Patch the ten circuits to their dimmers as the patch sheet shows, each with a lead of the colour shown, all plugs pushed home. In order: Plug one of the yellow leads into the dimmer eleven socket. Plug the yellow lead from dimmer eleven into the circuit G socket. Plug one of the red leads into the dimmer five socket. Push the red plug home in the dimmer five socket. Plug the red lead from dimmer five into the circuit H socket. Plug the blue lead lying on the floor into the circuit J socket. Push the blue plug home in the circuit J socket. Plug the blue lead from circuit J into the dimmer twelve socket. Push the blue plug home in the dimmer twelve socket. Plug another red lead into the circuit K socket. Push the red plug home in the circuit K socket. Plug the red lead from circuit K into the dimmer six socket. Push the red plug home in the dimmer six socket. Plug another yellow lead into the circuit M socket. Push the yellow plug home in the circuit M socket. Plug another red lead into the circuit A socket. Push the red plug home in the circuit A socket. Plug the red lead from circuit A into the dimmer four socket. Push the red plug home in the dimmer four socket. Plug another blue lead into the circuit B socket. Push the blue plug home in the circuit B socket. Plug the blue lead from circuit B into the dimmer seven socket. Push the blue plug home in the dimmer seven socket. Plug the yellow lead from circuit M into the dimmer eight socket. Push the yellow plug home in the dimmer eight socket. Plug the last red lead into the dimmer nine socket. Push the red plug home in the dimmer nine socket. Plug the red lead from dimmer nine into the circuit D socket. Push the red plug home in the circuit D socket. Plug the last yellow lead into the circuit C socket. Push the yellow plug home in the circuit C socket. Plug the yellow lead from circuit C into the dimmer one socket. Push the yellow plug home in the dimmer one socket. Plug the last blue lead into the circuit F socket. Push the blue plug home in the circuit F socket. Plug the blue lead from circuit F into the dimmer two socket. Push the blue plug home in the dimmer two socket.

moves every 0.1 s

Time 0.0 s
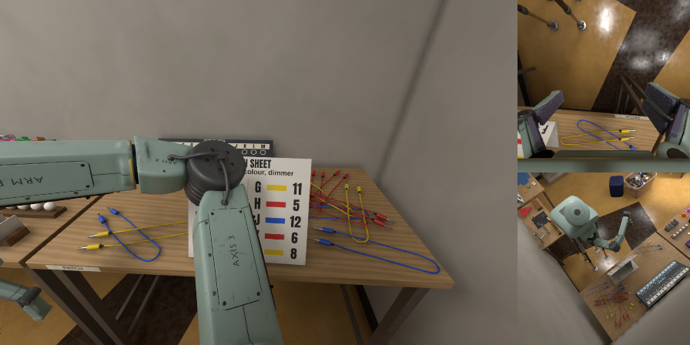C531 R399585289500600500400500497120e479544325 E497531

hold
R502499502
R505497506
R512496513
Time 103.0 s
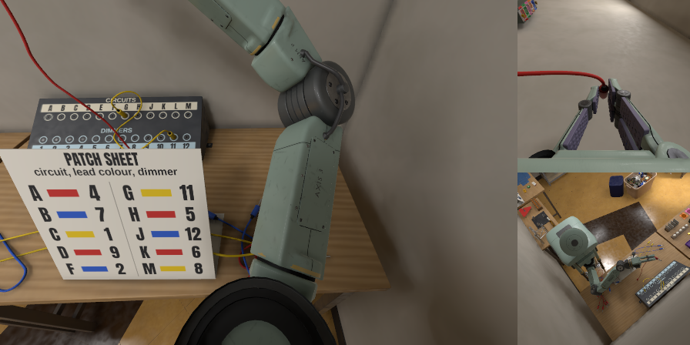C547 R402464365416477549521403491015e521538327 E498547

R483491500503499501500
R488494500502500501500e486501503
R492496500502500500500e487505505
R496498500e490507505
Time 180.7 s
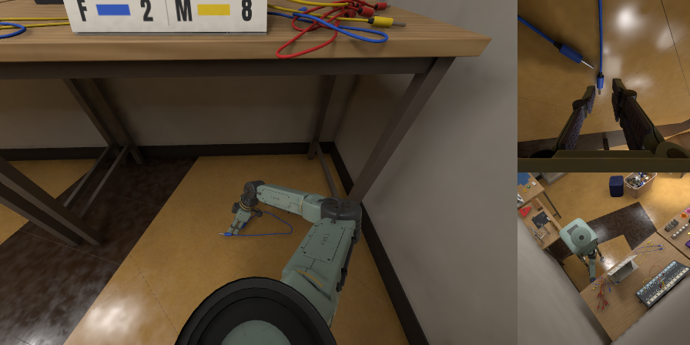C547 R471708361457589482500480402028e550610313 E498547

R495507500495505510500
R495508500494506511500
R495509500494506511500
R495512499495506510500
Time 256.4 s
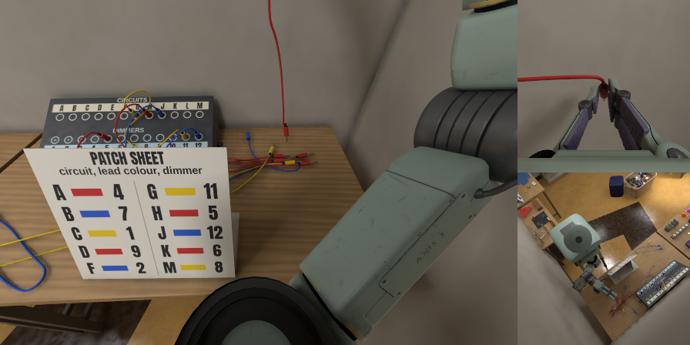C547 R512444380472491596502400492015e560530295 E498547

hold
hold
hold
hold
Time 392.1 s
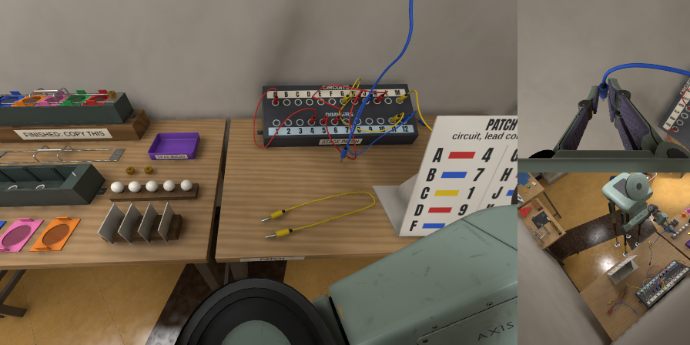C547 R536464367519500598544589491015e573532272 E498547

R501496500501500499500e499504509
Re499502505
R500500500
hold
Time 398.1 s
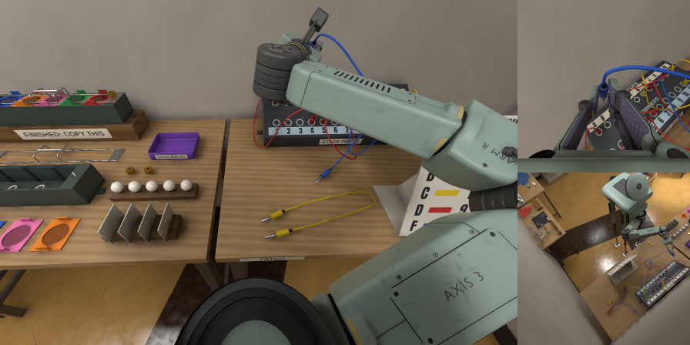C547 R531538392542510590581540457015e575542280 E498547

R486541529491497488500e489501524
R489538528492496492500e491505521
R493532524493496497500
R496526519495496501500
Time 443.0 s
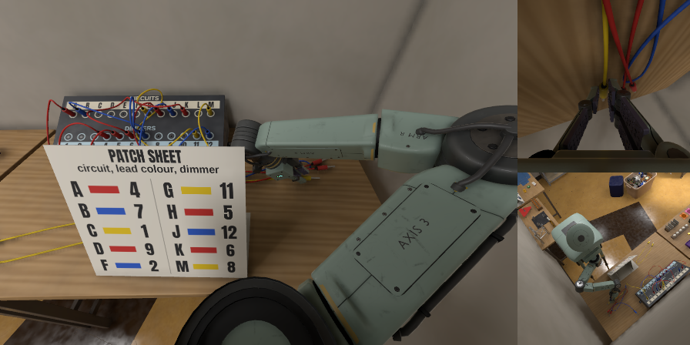C547 R531610352562575524502468595015e567537291 E498547

R496463497495497509500e509493478
R493462496491494515500e513498474
R490468496489492519500
R488474497489492521500
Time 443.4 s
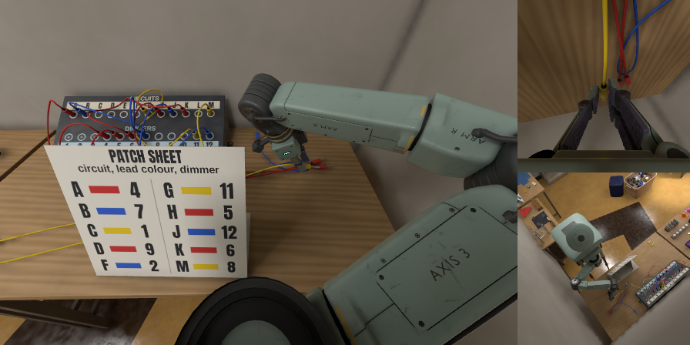C547 R528594351543588519499479598015e572537282 E498547

R486479497488492523500
R485484498488492523500
R483486498488493523500
R481486499489494523500
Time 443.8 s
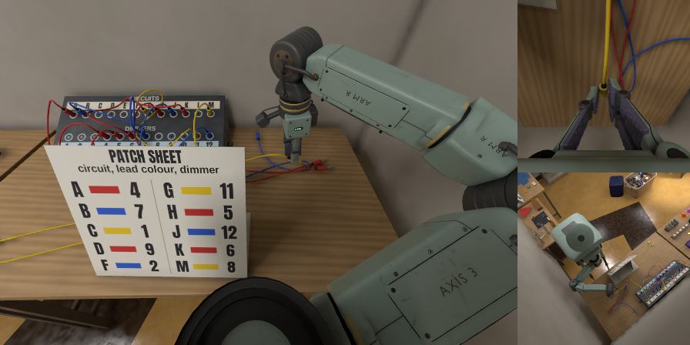C547 R523587350512599508493493599015e576545281 E498547

R477484499490494524500e502516509
R473484500491495524500e499506507
R468483501492496524500e498508510
R463482502494497524500
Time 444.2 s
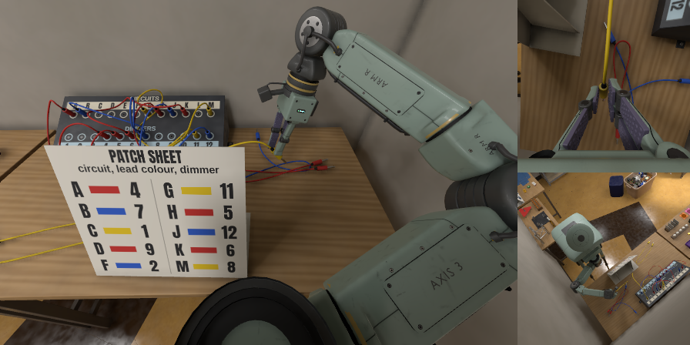C547 R510579350471595492484504599015e576550285 E498547

R457482504498499523500
R451481506501500522500
R448482506504501519500
R446483507506503517500
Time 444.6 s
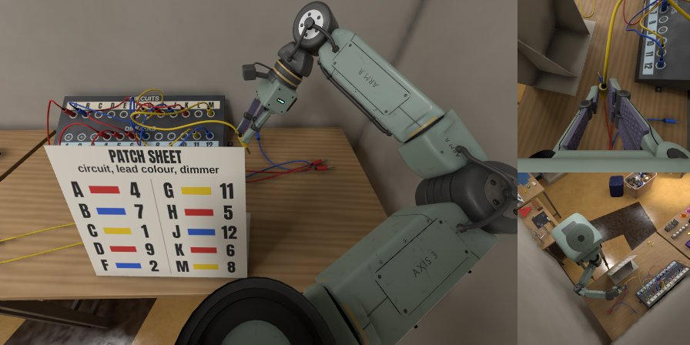C547 R489570352443582492483498598015e574558292 E498547

R445483509509505515500e495507511
R446484510511506513500e494502510
R446486509513507512500e494500509
R445488511514508511500
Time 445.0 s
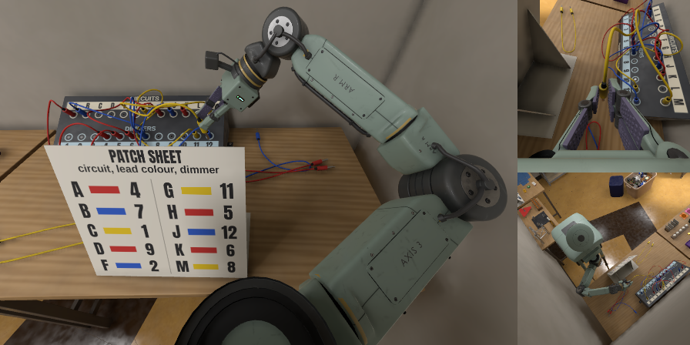C547 R465563357428569509493480598015e571559298 E498547

R445490512515509510500
R445492512515508509500
R445495512514507508500e483486516
R443500513513506507500e477482520
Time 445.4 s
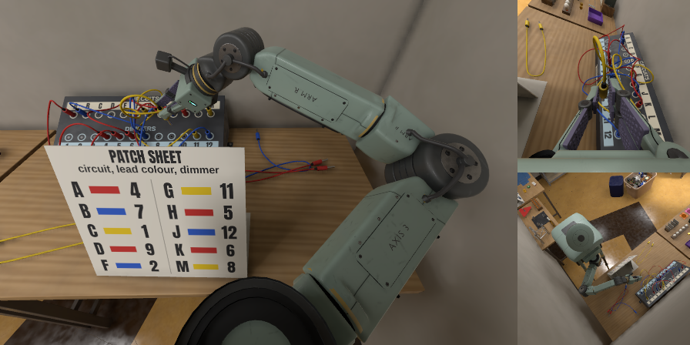C547 R440560363422555530508460591015e564554305 E498547

R447506514511505505500e473479520
R453512514508503503500e471481520
R467517513
R479519512502501501500
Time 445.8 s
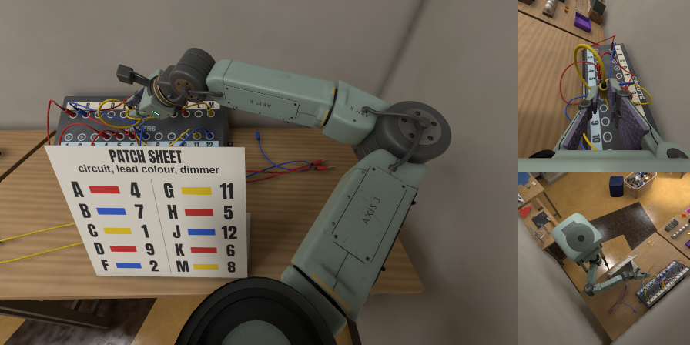C547 R421564369421547539513451586015e553547314 E498547

R490517510
R496514506
R499508503
R500504502
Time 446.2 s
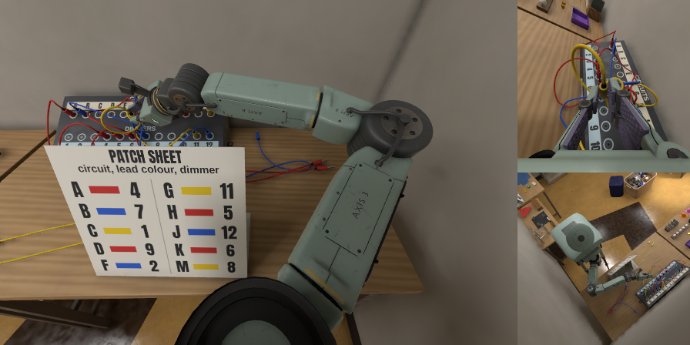C547 R418570372421546540514450585015e551549316 E498547

hold
hold
hold
R499502499
R499504499
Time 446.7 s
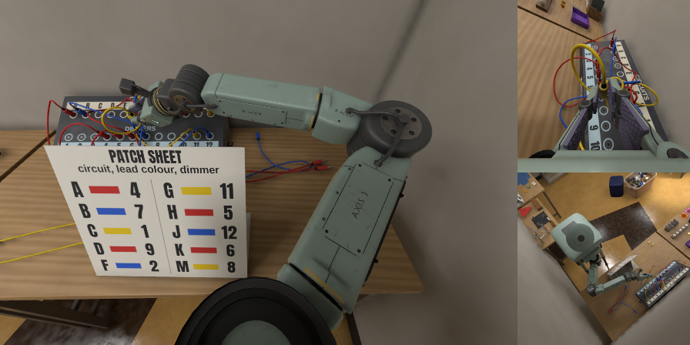C547 R418571372421546540514450585015e550549316 E498547

R500508501
R500512503
R499516506
R499519510
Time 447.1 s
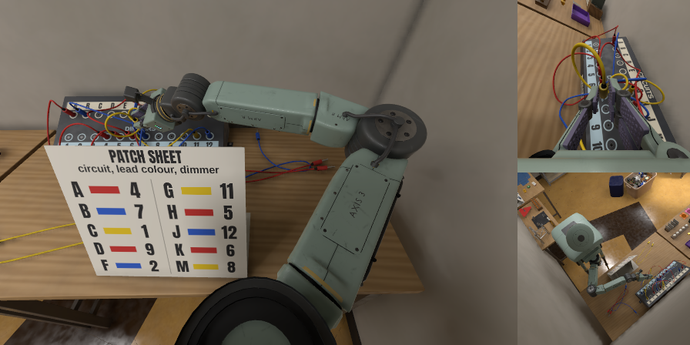C547 R417576374421546540514450585015e550551317 E498547

R500519512
R501518512
R500516511
R500514510
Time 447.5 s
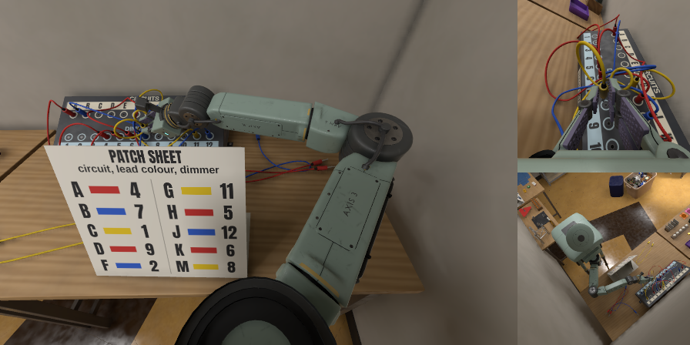C547 R417584379421546540514450585015e549556320 E498547

R500511509
R500506508
R500503505
hold
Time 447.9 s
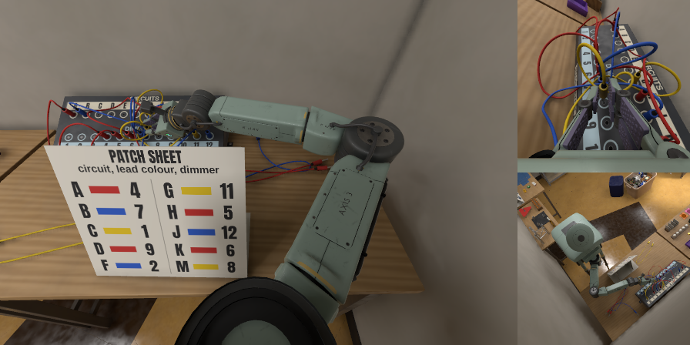C547 R417587382421546540514450585015e548559321 E498547

R500500501
hold
hold
hold
R500502501501500500500
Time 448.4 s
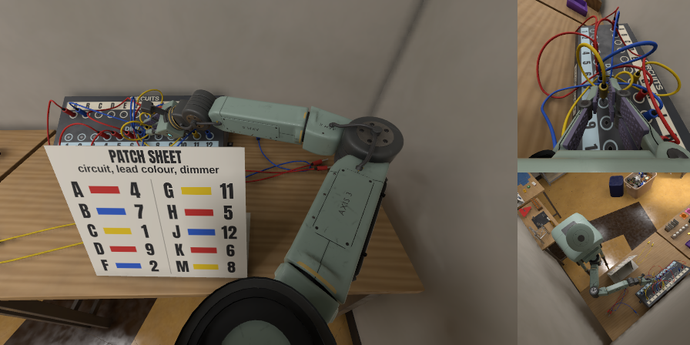C547 R417587382421546540514450585015e548559321 E498547

R500503503
R500505504
R500508504
R501511505
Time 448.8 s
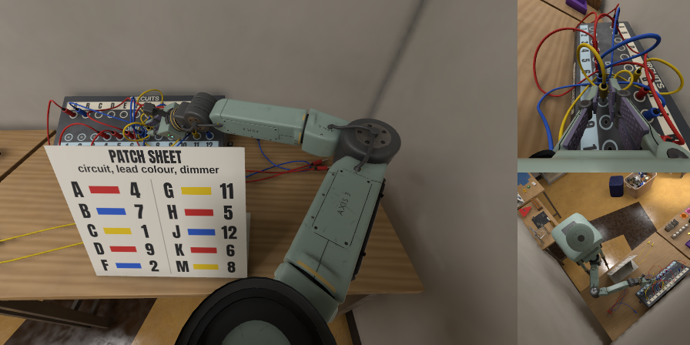C547 R417589384421546541514449585015e548560322 E498547

R501512507
R502513508
R503515508
R503512506
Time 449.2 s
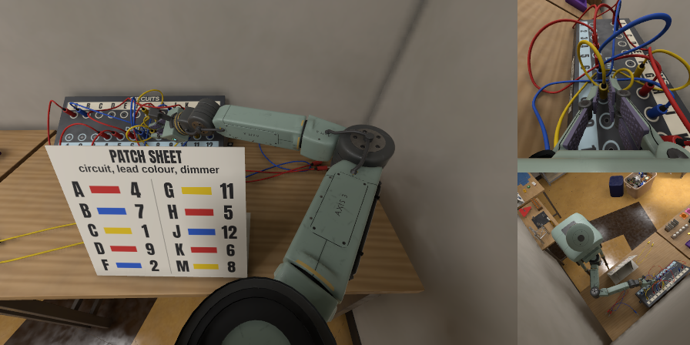C547 R418593386420545540514449585015e548564323 E498547

hold
hold
hold
R501506503
R501503501
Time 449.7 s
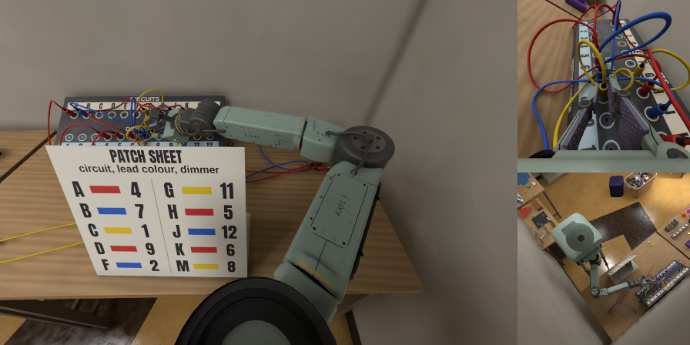C547 R418593386420544541514449585015e548564323 E498547

R500502500
R500501500499501498510
R500501500499500499507
hold
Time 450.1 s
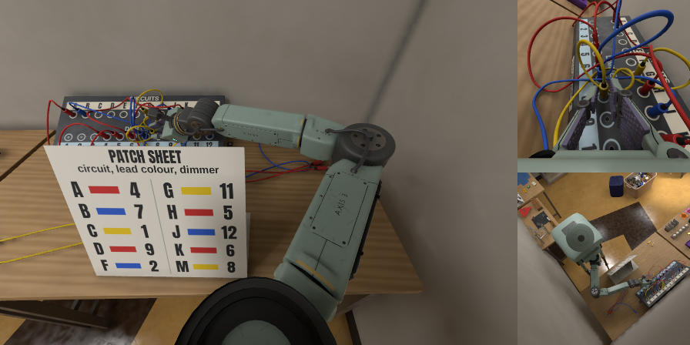C547 R418593386421546541514449585019e548563322 E498547

hold
R499498499
R496492496
R493485493e496486500
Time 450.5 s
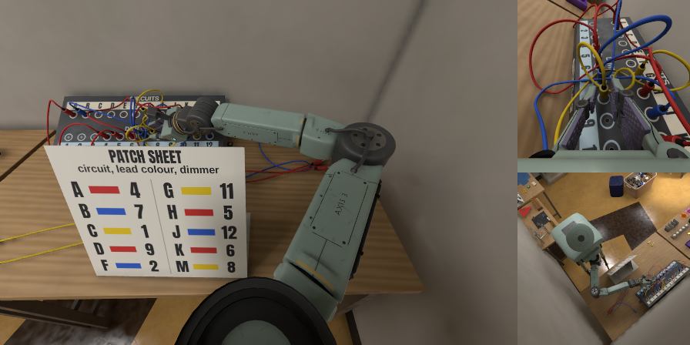C547 R417592385421546540514450585022e547562322 E498547

R491482491e495484500
R491483491
R495490495
hold
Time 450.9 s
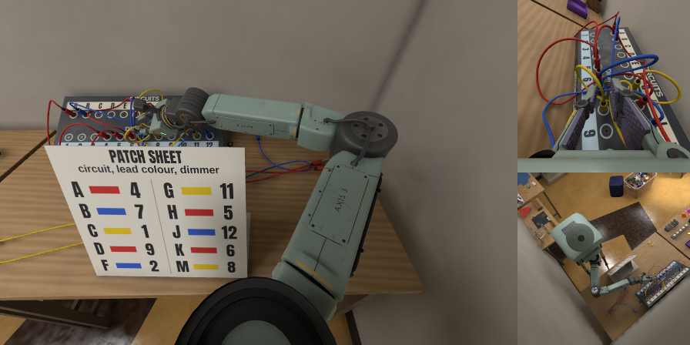C547 R414585382421546540514449585022e546557322 E498547

R500500500
R500500500500500500488
hold
hold
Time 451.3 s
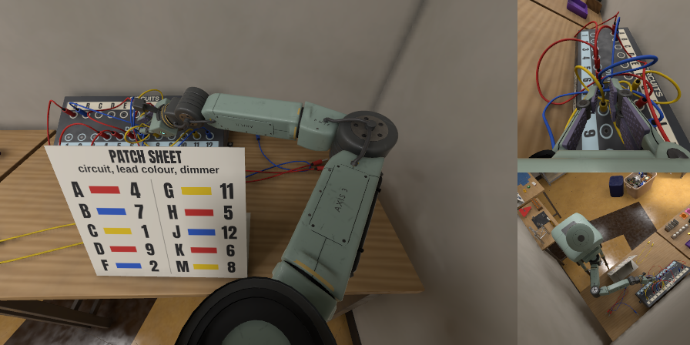C547 R414585382421546540514449585016e546557322 E498547

hold
R500501500
R500503502
R501506503
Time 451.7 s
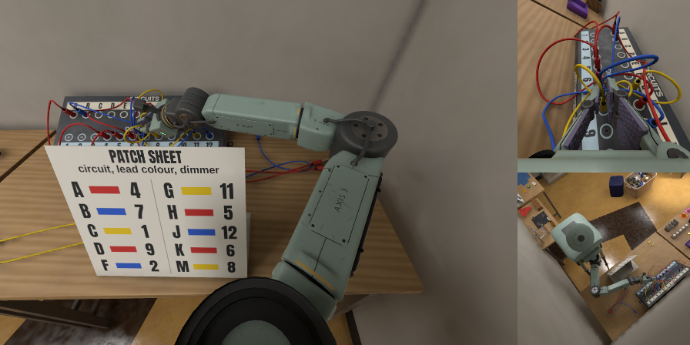C547 R414586382421546540514449585010e546557322 E498547

R502510505
R502512506
R502514507
R502518510
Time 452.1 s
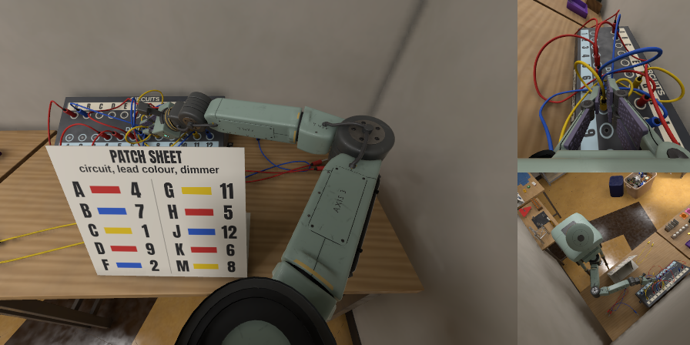C547 R414588384420545540514449585010e546560323 E498547

R502518510
R501517508
R502517508
hold
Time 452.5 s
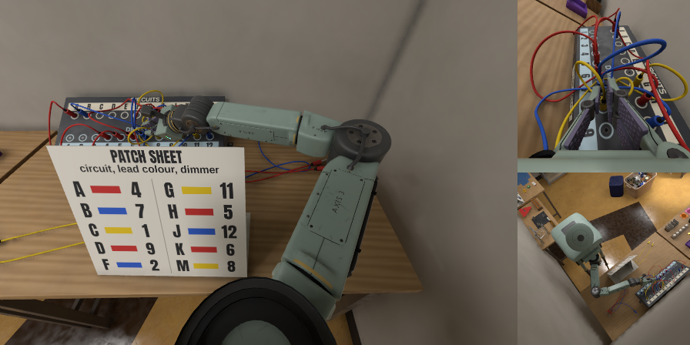C547 R414590385420544540514448584010e546562324 E498547

hold
R501511505
R500506502
R500503501
